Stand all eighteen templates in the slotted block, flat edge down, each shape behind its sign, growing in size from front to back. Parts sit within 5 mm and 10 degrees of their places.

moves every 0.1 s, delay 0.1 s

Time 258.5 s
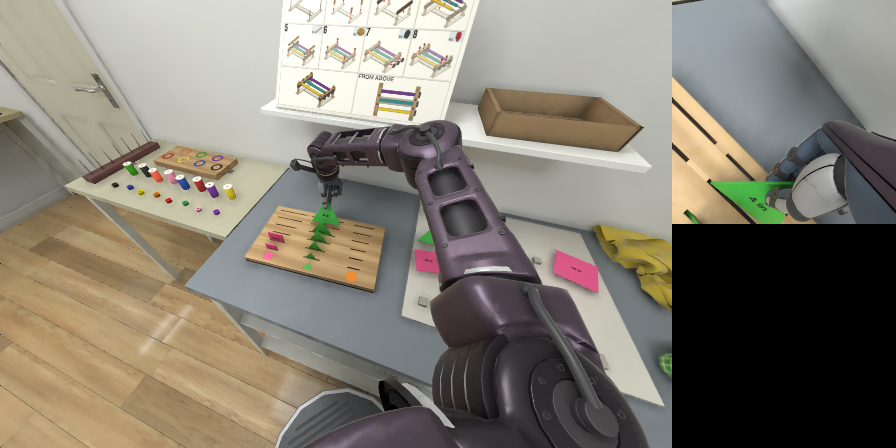C547 R489618379495593463519537591000t512531605i519543606m505543606r492535551l482533546e535548329 E472547

hold
R499502497500503498500
R499504496500506497500
R499504496500505497500
R500503498
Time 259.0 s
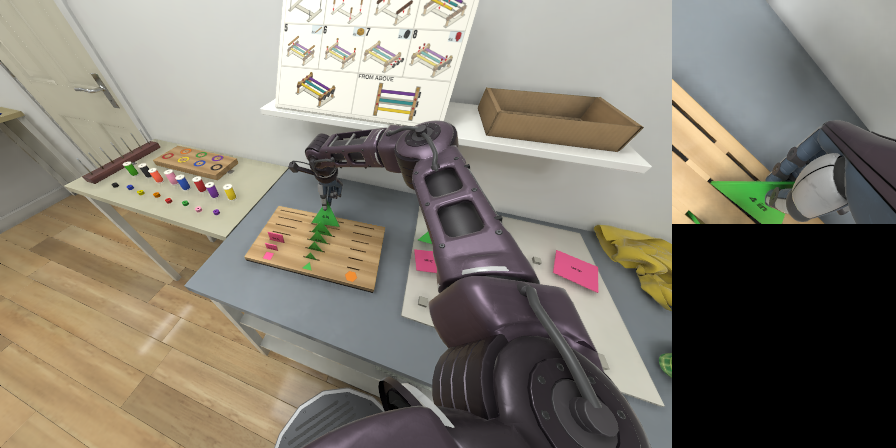C547 R489620379495593464524536590000t512531605i519543606m505543606r492535551l482533546e534549329 E472547

R500503499
R499502499501500500500
R497500496506500498500
R496498492512500496500
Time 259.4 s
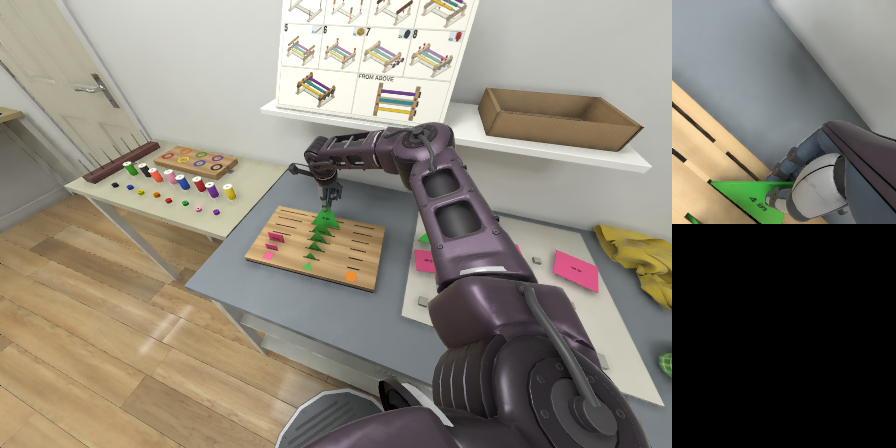C547 R489621379496593464526535590000t512531605i519543606m505543606r492535551l482533546e533549329 E472547

R495497489515500496500
R495498488515500496500
R496499489515500496500
R497500489515500496500
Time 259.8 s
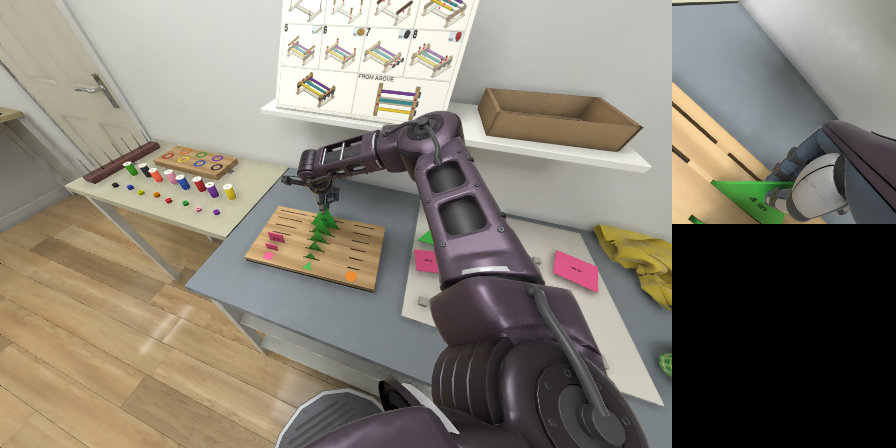C547 R488621376501599483527516595000t512531605i519543606m505543606r492535551l482533546e534545329 E472547

R499501488516500498500
R500503487515500499500
R501504491510500501500
R500504496
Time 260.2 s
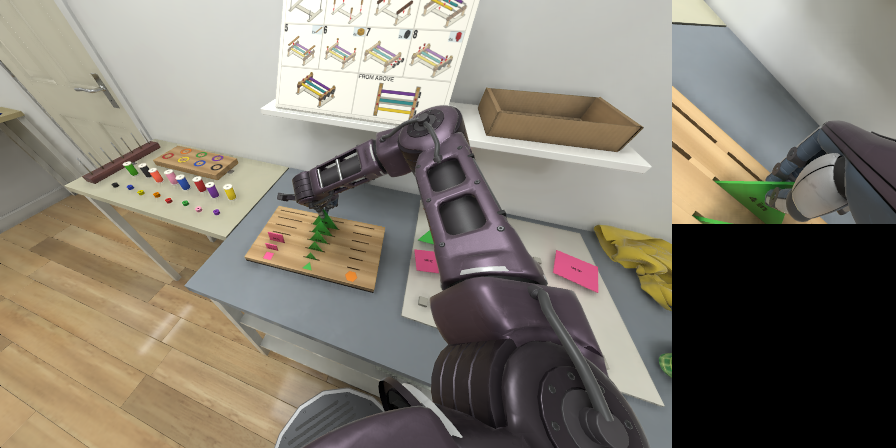C547 R488622372504600504527495596000t512531605i519543606m505543606r492535551l482533546e534543329 E472547

R500503499501501501500
hold
R500499498500500501500
hold
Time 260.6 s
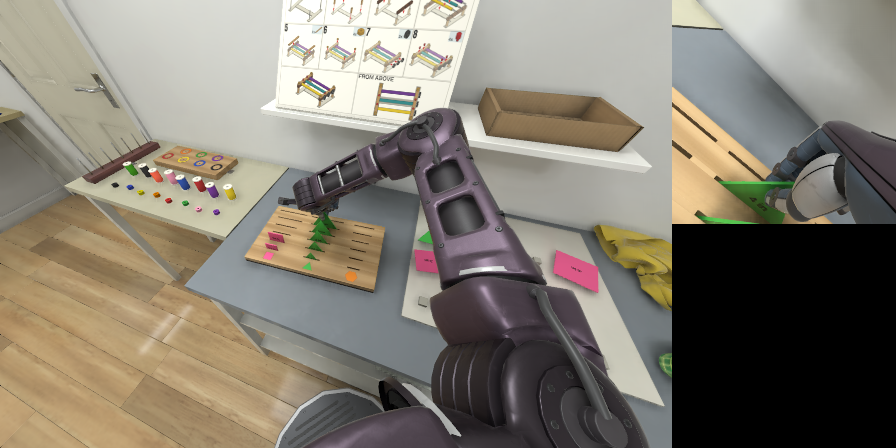C547 R488623372503600506528493596000t512531605i519543606m505543606r492535551l482533546e535544329 E472547

hold
hold
Rt501503499i500499499m500499499
Rt501500500i500499500m500499500
Rt500498500i500502500m500502500
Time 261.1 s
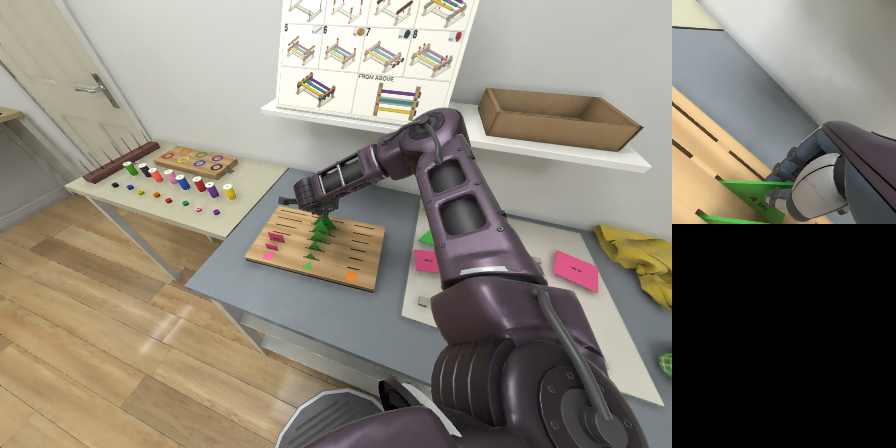C547 R488623372502600506528494596000t512531605i520543606m505544606r492535551l482533546e535544329 E472547

Rt500496500i500504500m500504500
Rt500493499i499508499m500509499r500500501l500500501
Rt500495500i500510501r500500502
Rt500499500i501509500m500505500l500499503
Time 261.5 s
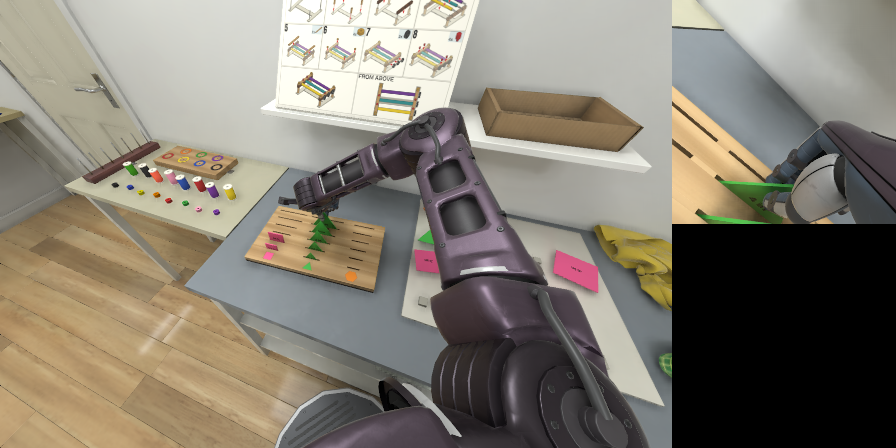C547 R488623372502600506528494596007t513527605i519545606m505548605r492535551l482533546e535544329 E472547

Ri501503499m500501500l500499503
Rt500502500r500500502
hold
R500497499
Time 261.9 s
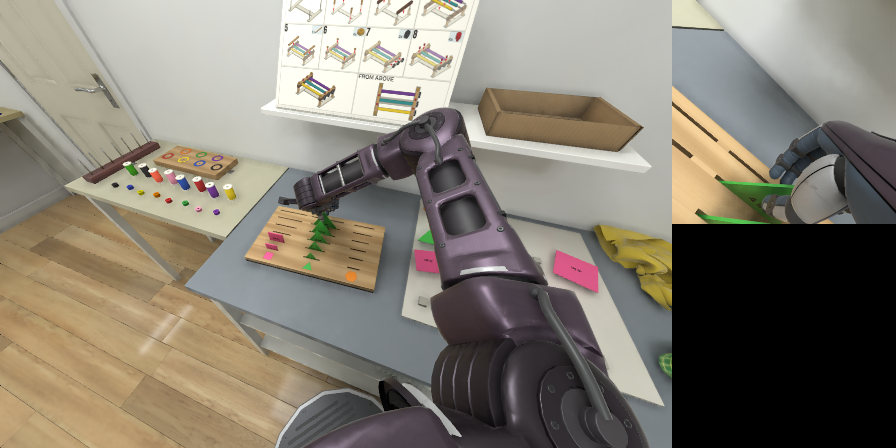C547 R488623372502600506528494596013t513526605i520552605m505552605r492535553l482532549e535544329 E472547

R499496499r500499501l500500501
R499494499
R499493499
R500491499r500500501
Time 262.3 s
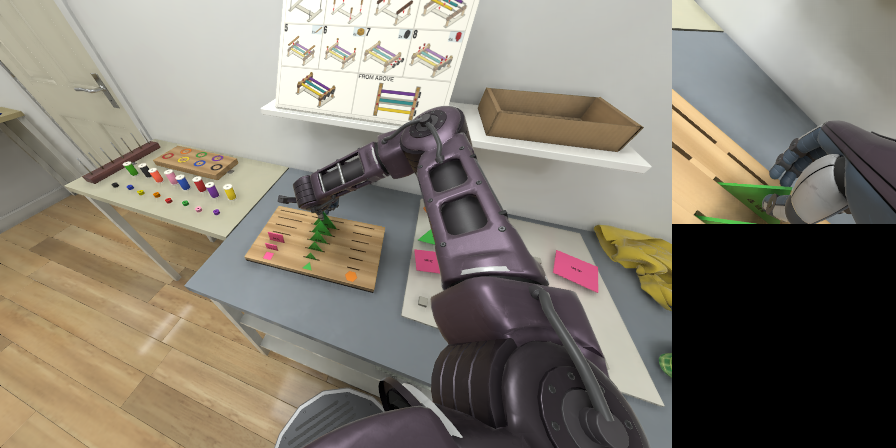C547 R488621372502600506528494596013t513526605i520552605m505552605r492534555l482532550e535543329 E472547

R500491499
R501490499t500488500i500512500m500512500
R503488498t500476500i500524500m500524500
R511487498t500472500i500528500m500525501
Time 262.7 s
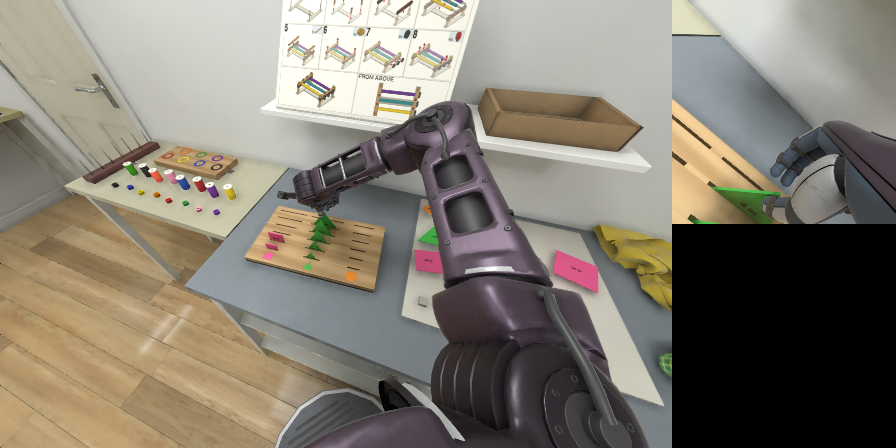C547 R488618372502600506528494596024t513521605i520558605m505558605r492534555l482532550e537542328 E472547

R523487497499501500500m500520500
R536491497498501500500
R547497496497501501500
R554503495497501501500e554509486
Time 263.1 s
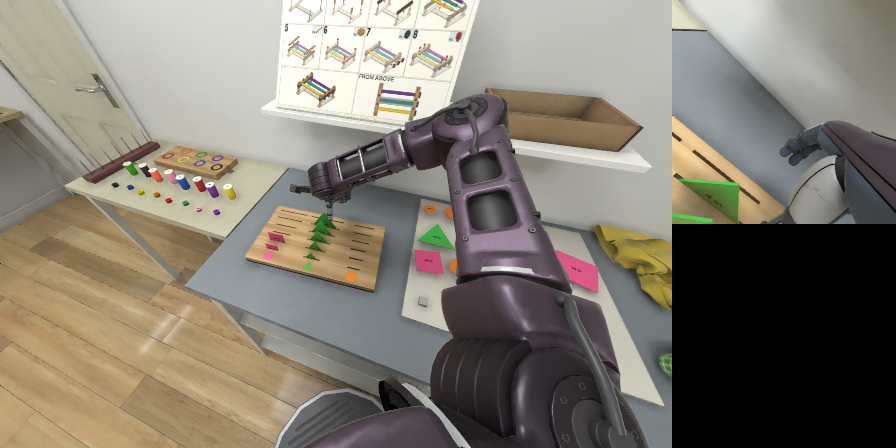C547 R498614371502600504528495596072t512497605i520582605m506582606r492534555l482532550e545539327 E472547

R558507495497502501500e557518482
R559509495e558524477
R559509495497501501500e555524472
R559509495497501500500e550523469
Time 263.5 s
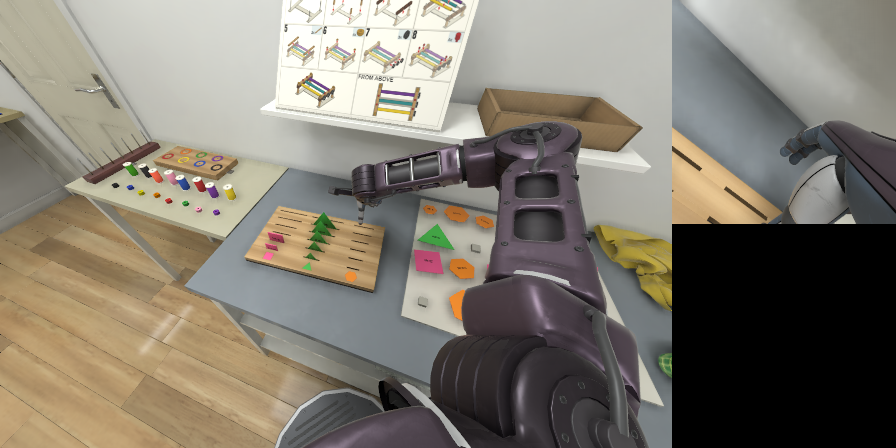C547 R521617370500600501530499595073t512496605i520582605m506582605r492534555l482532550e567545320 E472547

R558509495497502501500e543520468
R558509496497502501500e539517467
R558510496
R559510496497501500500
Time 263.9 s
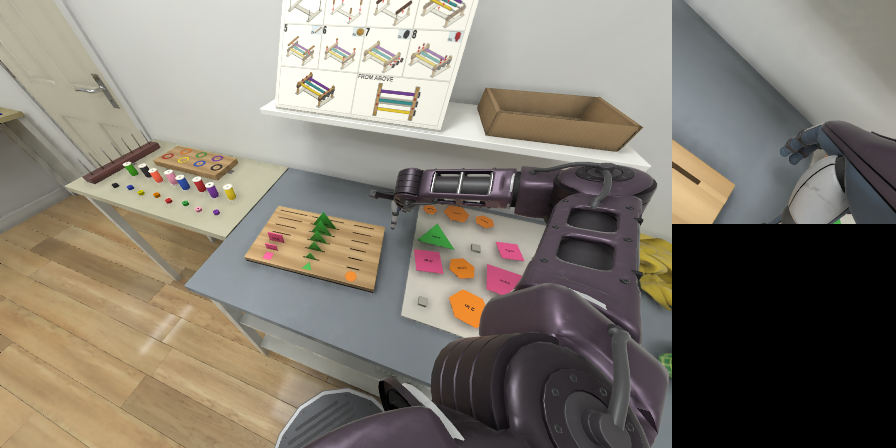C547 R545621368498600496532504595073t512496605i520582605m506582605r492534555l482532550e585553307 E472547

R559511495497502500500
R554512496497502501500
R548514496
R539513497499501500500
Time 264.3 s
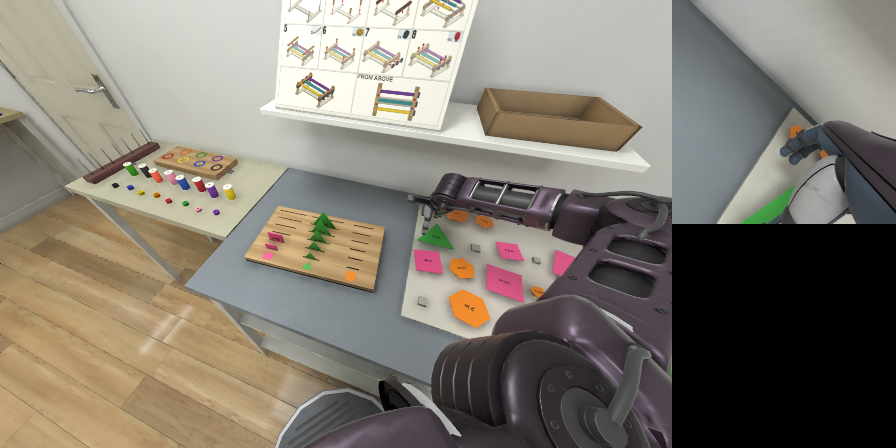C547 R567626367497600492534508594073t512496605i520582605m506582605r492534555l482532550e595557295 E472547

R528510498499501500500
R516506499
hold
R501500499
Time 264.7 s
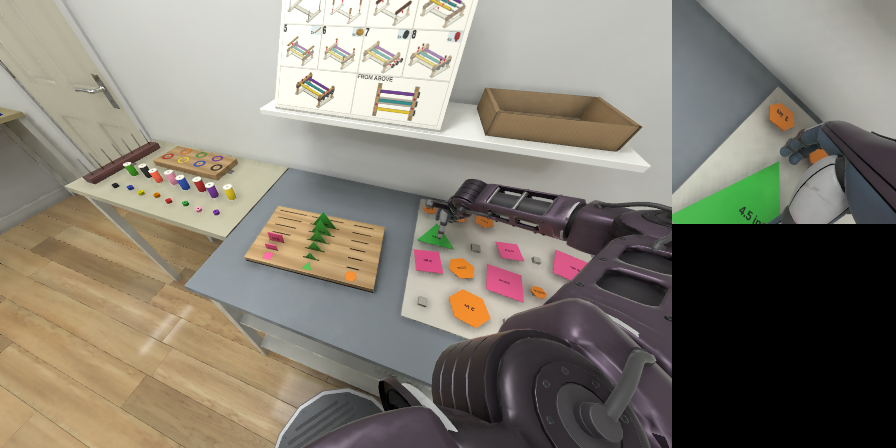C547 R578629366497600491534510593073t512496605i520582605m506582605r492534555l482532550e598558291 E472547

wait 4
R498500500
R498500501
R498500501
hold
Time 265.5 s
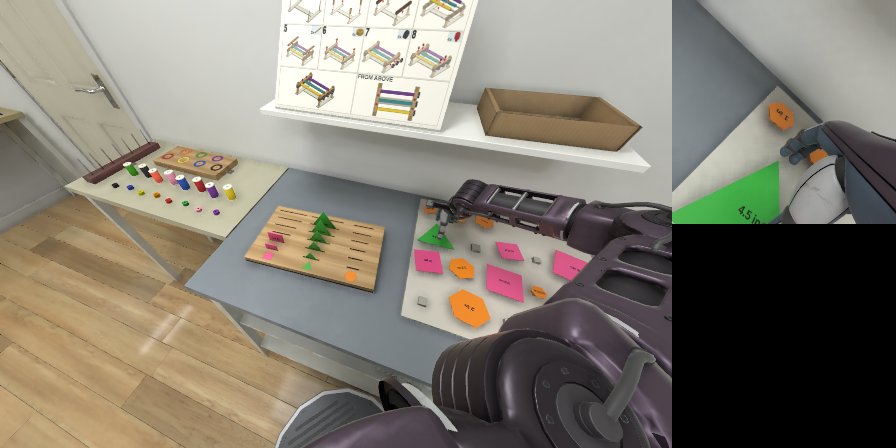C547 R578629366497600491534510593073t512496605i520582605m506582605r492534555l482532550e598558291 E472547

hold
hold
R498504498499500500500
R496509497
R497510498
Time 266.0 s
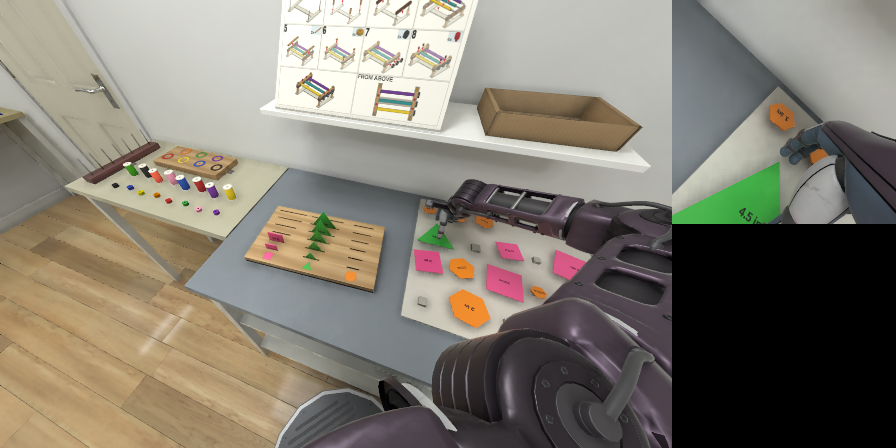C547 R577630366497600491534510593073t512496605i520582605m506582605r492534555l482532550e597558291 E472547

R498508499
R499506499
R499504499
hold
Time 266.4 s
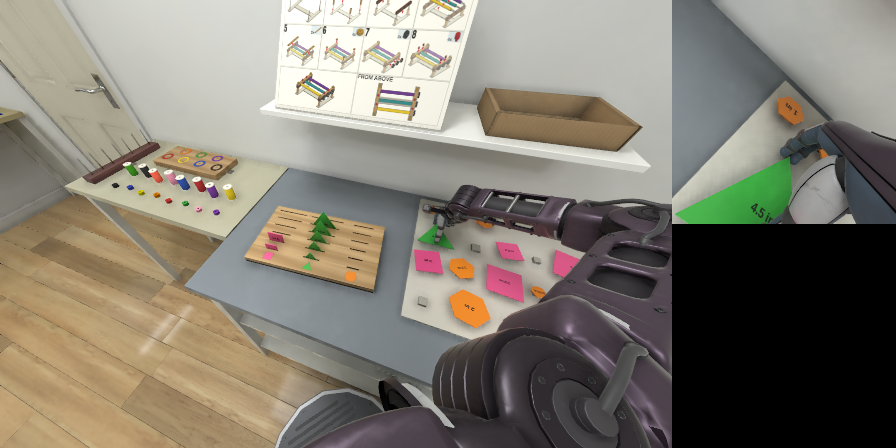C547 R577634366497599490535510593073t512496605i520582605m506582605r492534555l482532550e597558293 E472547

hold
hold
hold
Ri500499500m500499500
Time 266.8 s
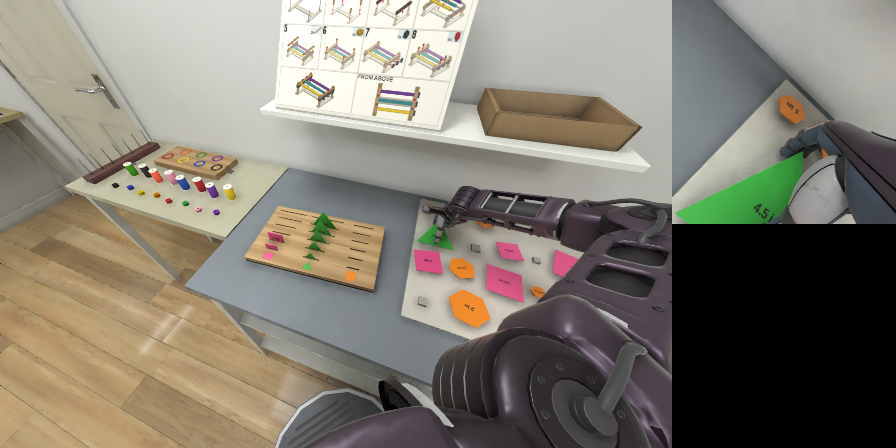C547 R577634366497599490534511593073t513496605i520582605m506582605r492534555l482532550e596558293 E472547

R499500499500500501500t500504500i500495500m500495500
R499501499499500501500i500495500
R498501498t500504500i500495500m500495500
R498501497499499500500t500505500i500495500m500495500
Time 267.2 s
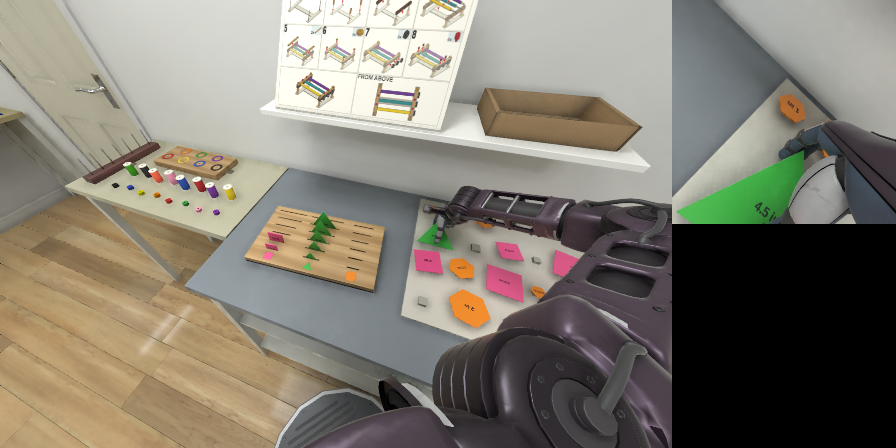C547 R577634366496599489534512593068t513498604i520577605m506578605r492534555l482532550e597558293 E472547

R498500497499500501500t500506500i500495500m500495500
R498500497499500501500i500495500m500495500
R499500498499500501500t500506500i500495500m500495500
R499500500498500500500t500506500i500495500m500495500
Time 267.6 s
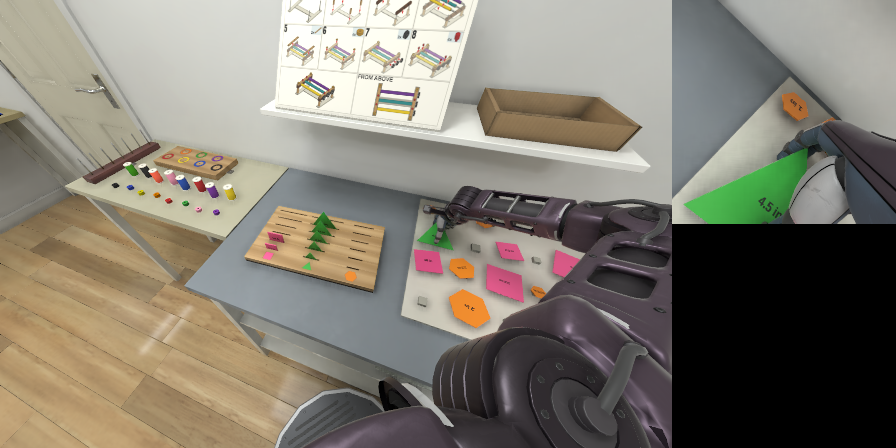C547 R576634365495599488534513593058t512502604i520571605m505573605r492534555l482532550e597558293 E472547

R500500501497500500500t500506500i500495500m500495500
R499500501497500501500t500506500i500495500m500495500
R500500501498500501500t500506500i500495500m500495500
R500499501498500501500t500506500i500495500m500495500
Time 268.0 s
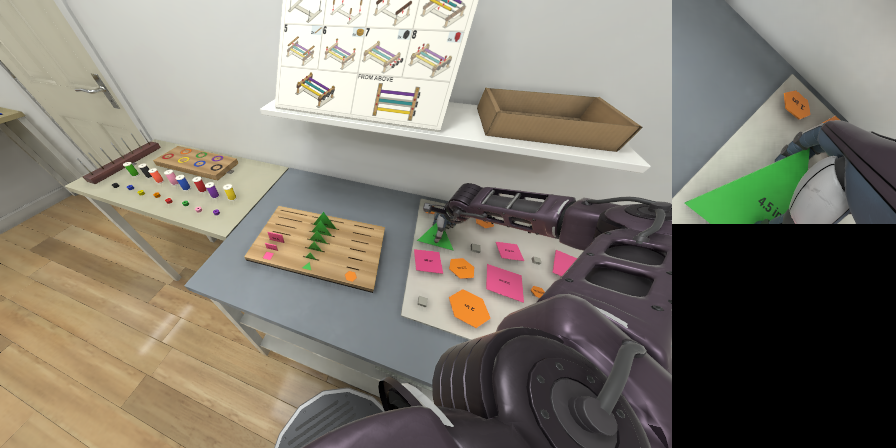C547 R576634365494599484534517593048t512505604i520565605m505567605r492534555l482532550e596558294 E472547

R500499501497500501500t500506500i500495500m500495500
R500500501497500501500t500506500i500495500m500495500
R499500501497500501500t500506500i500495500m500495500
R499500501496500501500i500497500m500495500
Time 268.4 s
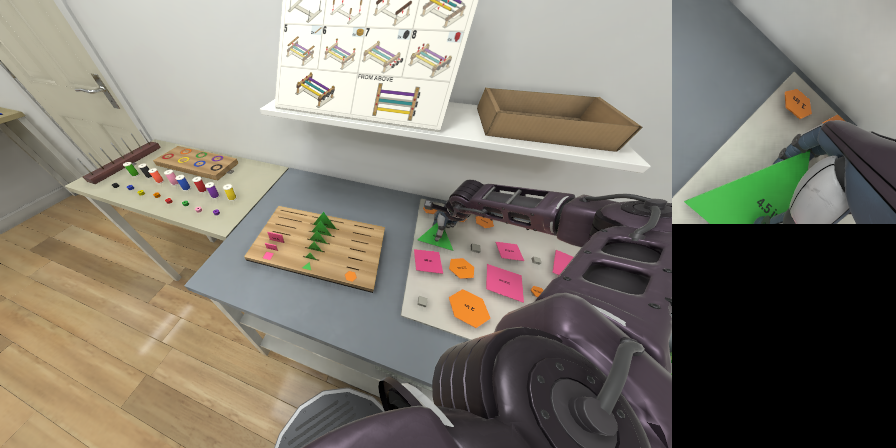C547 R576634365492598480533521592039t512508604i520560605m505561605r492534555l482532550e595558295 E472547

R500500502495500502500t501502500i500501500m500500499
R501500502494500502500t501506500i499498499m500498499l500500499
R501500502494500502500t501508500i499496499m500498499r500500498l501501498
R500499502494500502500t501509499m500497499l501500498
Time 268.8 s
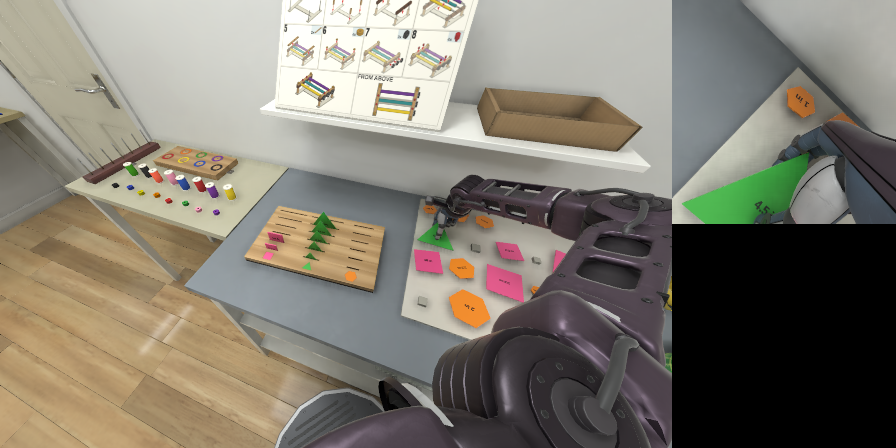C547 R577634366490596473533529590034t512511604i520558605m505558605r492534555l482532550e594557297 E472547

R500500502494500502500i500496500m500497500r500500497l501500498
R500500503493500502500t500507499i500497500m500497500l500500498
R501500503493500502500i500497500m500497500r500500498
R500499503493500503500t500505500i500497500m500497500l500501499
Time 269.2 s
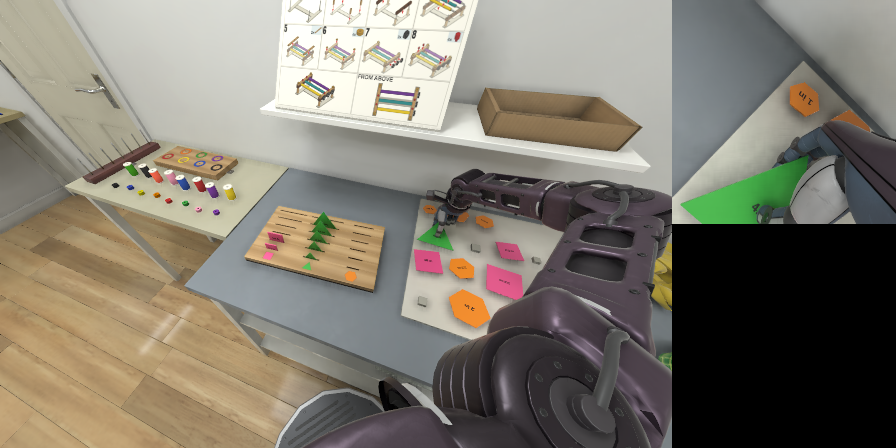C547 R577634366487592464532538587024t513517604i519553605m505554604r492534552l482533547e591557301 E472547

R500497501t500505500i500497500m500497500
R499495501t500505500i500497500m500497500
R500494500t500505499i500496499m500497499
R500494499t500505499m500497499
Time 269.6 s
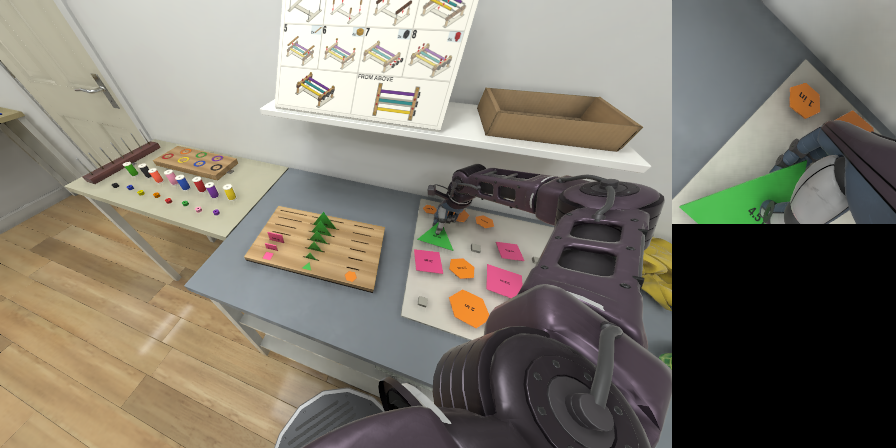C547 R577633367485590460531543585016t513522604i519550605m505551604r492534552l482534546e589556303 E472547

R499493499t500505499i500496499m500496499r499501499l500500499
R498492498t500505499r499501498
R498490497t500500502i500500502m500499502r500499504l500499504
R499490497t500500502i500500502m500499502
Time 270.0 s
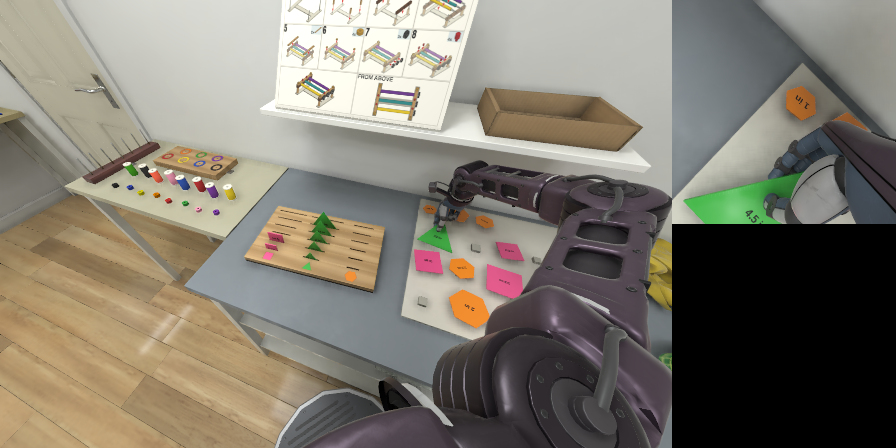C547 R577630367485590460531543585006t513527603i520546604m505547603r491535551l482534546e589556303 E472547

Rt500501502i500498501m500498502
Rt500505500i500494499m500496500
R499500499t500506500i500495500m500495500
Ri500498500
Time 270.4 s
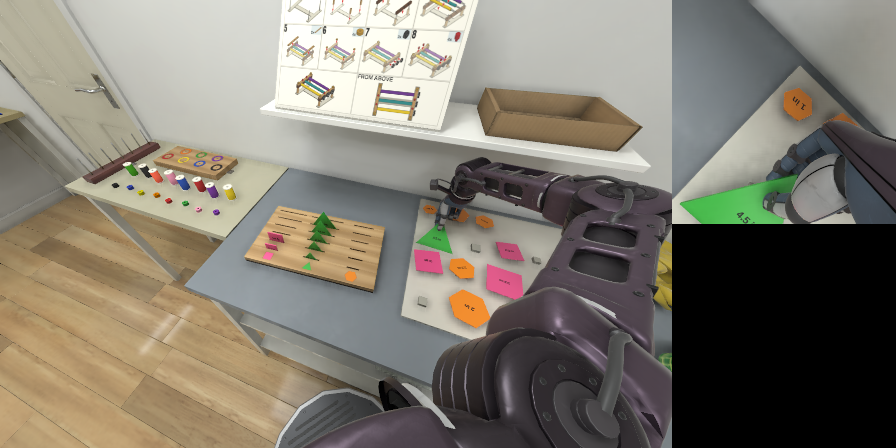C547 R577628366485590460531543585003t513528605i520544605m505545605r492533555l482533550e590556301 E472547

R499499499t500507498i499497499m500498499l500500499
R497492493503500499500t501512495i498494497m499496497r500500498l500500498
R494483486507500497500t502516494i498492496m499494496l501500498
R492478478509500496500r500500497l501500498
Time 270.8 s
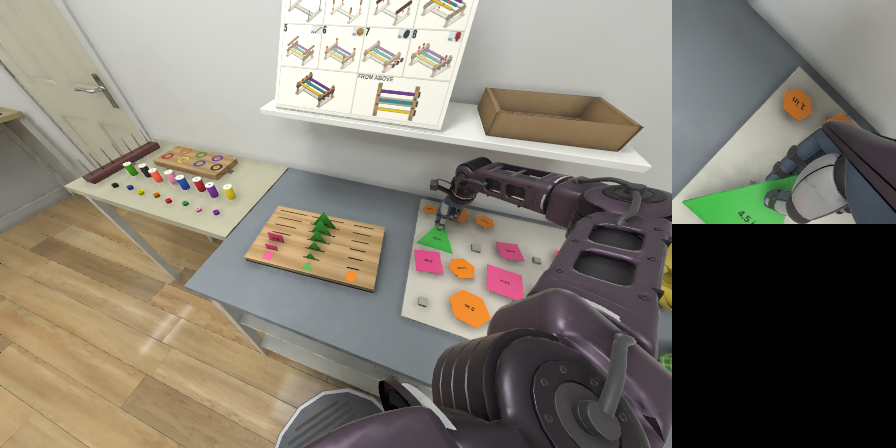C547 R576627365486591462531541586000t513531604i520543605m505543605r492533554l482533549e591556300 E472547

R491478475508500496500i498493497m500494497l501500498
R491476480508500497500r500500498
R494472487509500497500r500500498l500500498
R497477494507500498500
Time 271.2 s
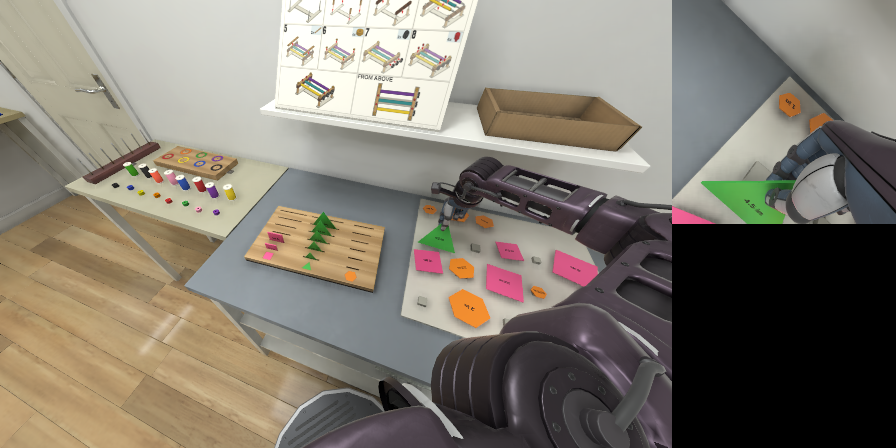C547 R574618357490596474533528590000t513531604i519542605m505542604r492533552l483533547e599558288 E472547

Rr500500498l500500498
hold
R499500500500500500500t501514495r500500498l500501498
hold
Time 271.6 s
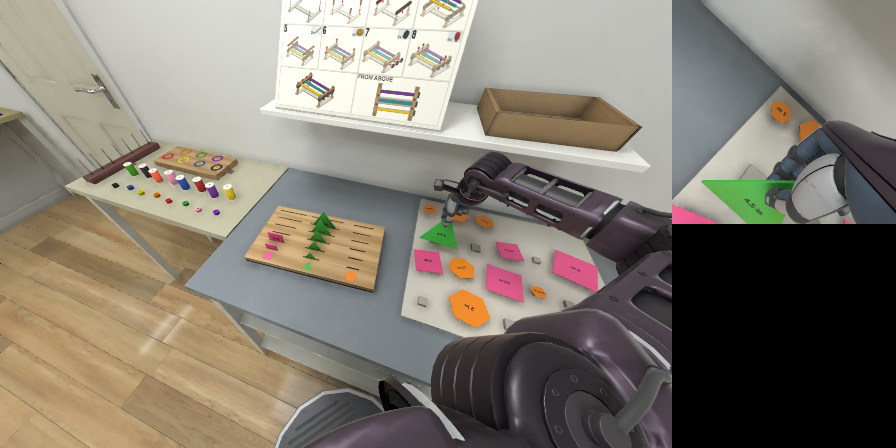C547 R573614357492597478533524591000t513531604i519542605m505542604r492533550l482533545e601559284 E472547

hold
R491500503t501513496i499495498m499496498r499501499l500501499
R481500506500499499500t501510497i500496499
R468500511500498499500t501508497i500497499m500497499
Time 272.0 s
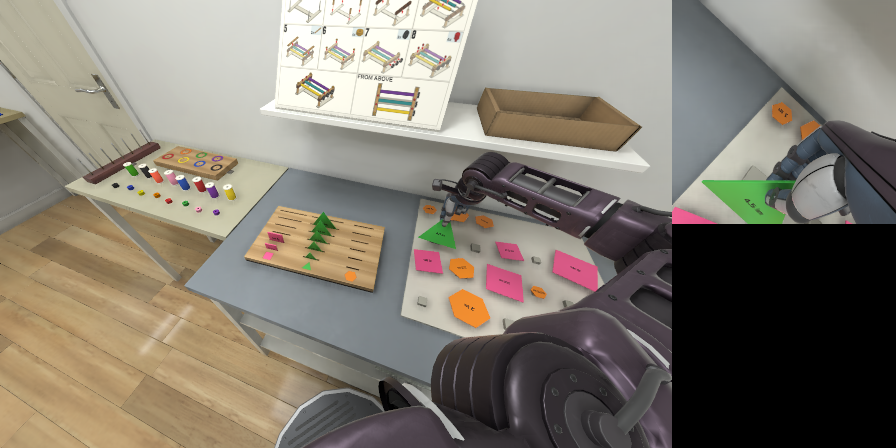C547 R571614357492597478533523591000t513531604i519543605m505542604r492534548l482534543e601558285 E472547

R458500515500498499500t500507498m500498499r500501499l500501500
R449501519499497499500t500506498r500502500
R444501521499497499500l500500501
R442501521500497499500t500506498i500498499m500498499r500501501
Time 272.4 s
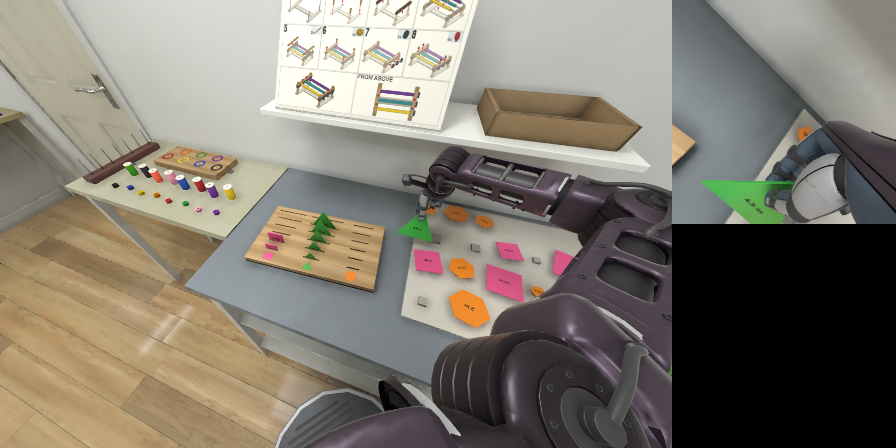C547 R555614364494597477531524592000t513531605i520542605m505543605r492535548l482535543e594555297 E472547

R442500521500497499500r500500501e460487540
R442500520500497499500m500499500r500499501l501499501
R442499521501497499500t500505499r500499501
R441501520500497499500i499499500r500500501
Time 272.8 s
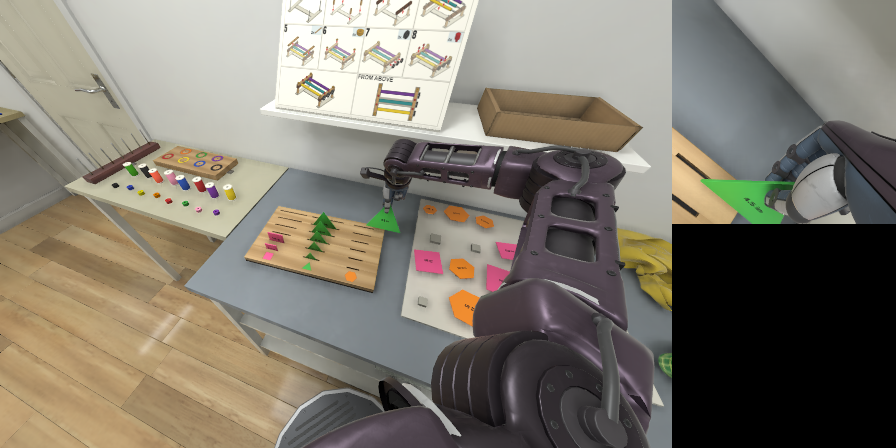C547 R532614372496597477527524593000t513531604i520543605m505543605r492535549l482534544e579551313 E472547

R442501521500497499500r500500501l500500501
R441501520500497499500m500498499
R442500520501497499500i500498499
R447501518501497499500t501504498
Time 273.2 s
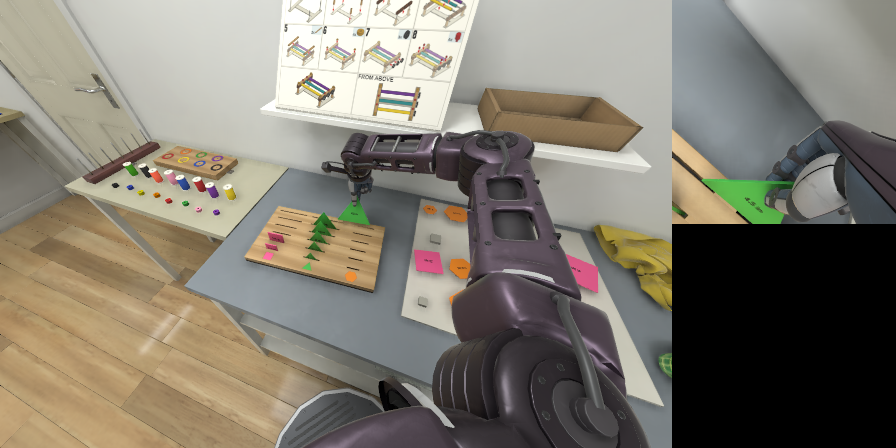C547 R509615380499597476524524594000t513531605i520543605m505543605r492535550l482534545e558550325 E472547

R456502515501498499500
R468503511501498499500
R478503507
R489502503
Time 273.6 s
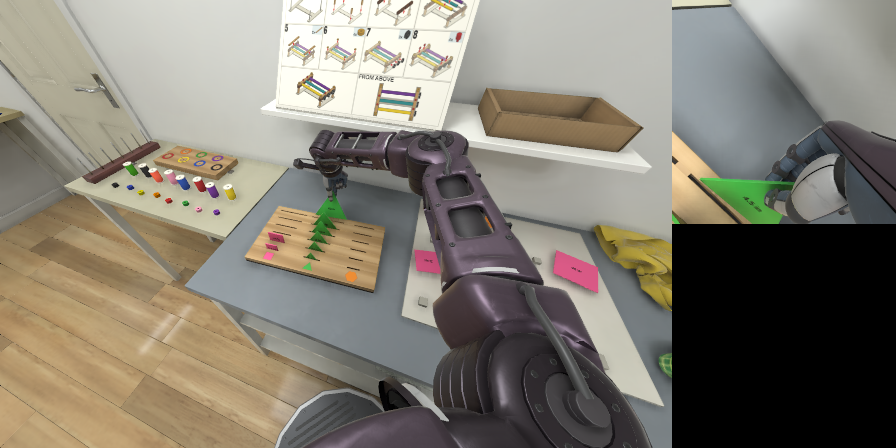C547 R493616386501597476521523595000t513530604i520543605m506543605r492535550l482534545e538552329 E472547

hold
hold
hold
hold
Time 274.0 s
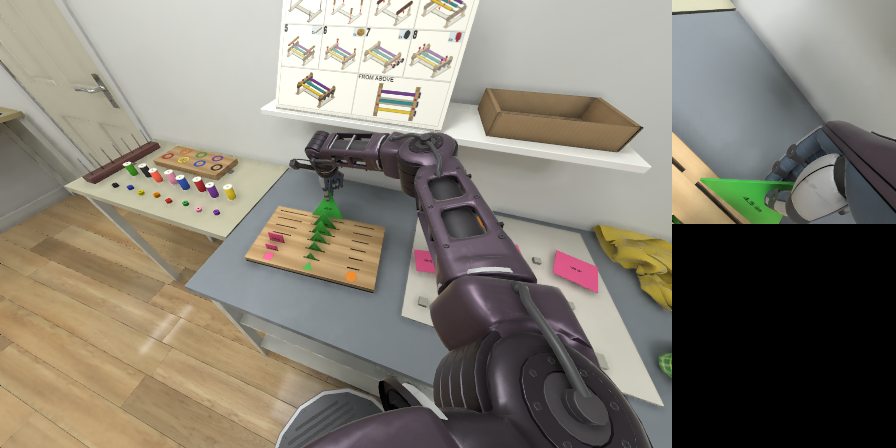C547 R491617387501597477521523595000t513530604i520543605m506543605r492535550l482534545e535553330 E472547

hold
R501498498
hold
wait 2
R499501497497503498500
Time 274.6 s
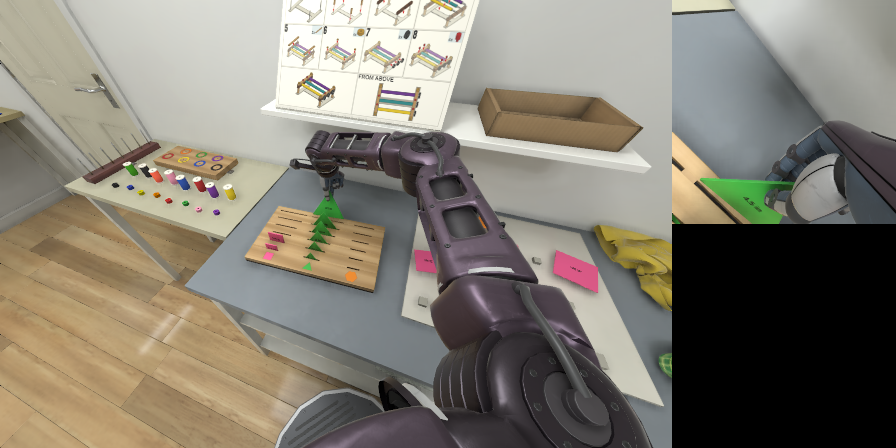C547 R491617387501597477521522595000t513530604i520543605m506543605r492535550l482534545e535553330 E472547

R499502496494504496500e484498500
R498503496495503497500e486497500
R499502499e492497500
R500502500
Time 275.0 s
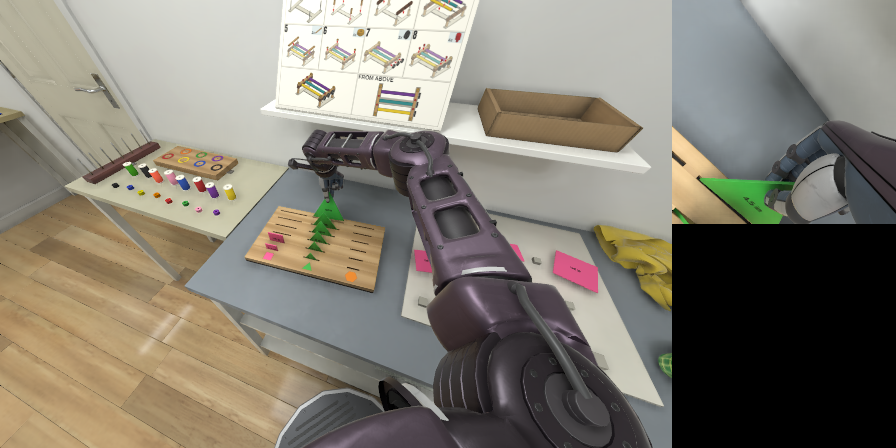C547 R491617386504596471525527593000t513530604i520543605m506543605r492535550l482534545e531552330 E472547

R500501500501501499500
R497500495506501498500
R495499490512500496500
R495498487516499496500
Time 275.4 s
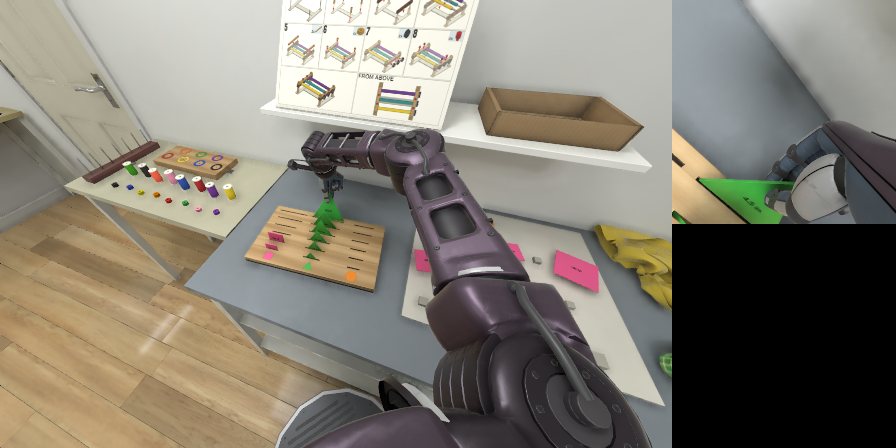C547 R491618386505596473527524593000t513530604i520543605m506543605r492535550l482534545e531551329 E472547

R496500486517500496500
R497502485517500497500
R499504486516500498500
R500504490510500500500
